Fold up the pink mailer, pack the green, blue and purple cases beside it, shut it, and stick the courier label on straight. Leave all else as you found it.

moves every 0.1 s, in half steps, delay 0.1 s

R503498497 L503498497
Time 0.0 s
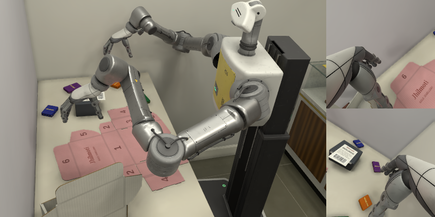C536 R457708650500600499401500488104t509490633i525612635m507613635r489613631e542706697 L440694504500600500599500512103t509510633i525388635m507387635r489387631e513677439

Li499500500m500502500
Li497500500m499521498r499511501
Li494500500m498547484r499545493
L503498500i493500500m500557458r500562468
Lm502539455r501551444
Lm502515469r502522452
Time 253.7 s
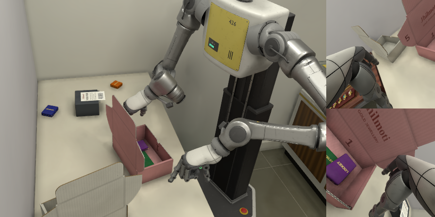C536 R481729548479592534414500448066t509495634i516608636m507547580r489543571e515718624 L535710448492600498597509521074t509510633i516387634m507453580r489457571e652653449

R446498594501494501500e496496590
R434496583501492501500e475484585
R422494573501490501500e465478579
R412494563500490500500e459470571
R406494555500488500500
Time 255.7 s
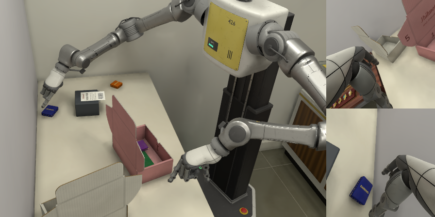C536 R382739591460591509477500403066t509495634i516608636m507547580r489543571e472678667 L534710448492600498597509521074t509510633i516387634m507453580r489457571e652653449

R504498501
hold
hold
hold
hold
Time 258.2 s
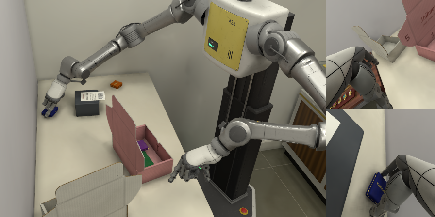C536 R382754591460591509477500403056t510501634i516600637m506547580r489543571e474683661 L535710448492600498597509521074t509510633i516387634m507453580r489457571e652653449

Ri500509497r500500501
Ri500509497
Rt501503500i500505498
Rt501505500i500504498
Rt501505500i500505498
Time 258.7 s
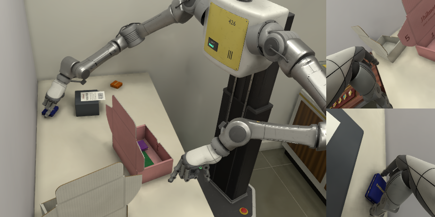C536 R382754591460591509477500403056t511502634i516601637m507547580r489543571e474683661 L535710448492600498597509521074t509510633i516387634m507453580r489457571e652653449

Rt501505500
Rt501505500
Rt501505500
Rt501505500i500509498
Rt501504500
Rt501504500
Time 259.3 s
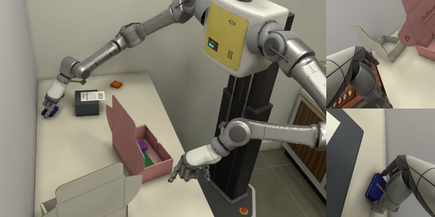C536 R382754591460591509477500403048t512510634i516603637m507547580r489543571e474683661 L535710448492600498597509521074t509510633i516387634m507453580r489457571e652653449

Rt501504500
hold
Rt501503500
hold
Rt501502500
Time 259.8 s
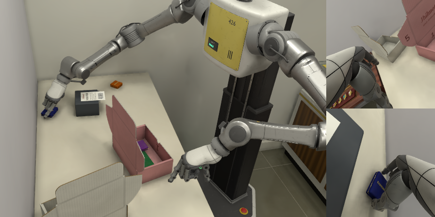C536 R382754591460591509477500403046t513515634i516609635m507547580r489543571e474683661 L535710448492600498597509521074t509510633i516387634m507453580r489457571e652653449

Rt500502500
hold
Rt500502500
hold
hold
Rt500501500
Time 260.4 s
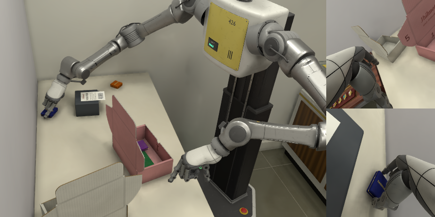C536 R382754591460591509477500403043t513518634i516609635m507547580r489543571e474683661 L535710448492600498597509521074t509510633i516387634m507453580r489457571e652653449

hold
Rt500501500
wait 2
Rt500496500
Rt500501500i500497501r500500499
Rt500498500i500501500r501500500
Rt500501500i500498500r500500501
Rt500501500r500500501
Ri500500499
Rt500499500i500504499r500500499
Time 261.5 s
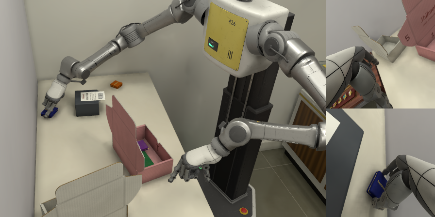C536 R382754591460591509477500403042t513517634i517604637m507547580r489543572e474683661 L535710448492600498597509521074t509510633i516387634m507453580r489457571e652653449

Rt500507499i500498500m500500498r500500498
Rt501513498i500490502m500500496r500500497
Rt500515498i500487502r500500497
Rt500515498m500500497r500500497
Rt500515498m500500497r500500497
Rt500515498i500487502m500500497r500500497
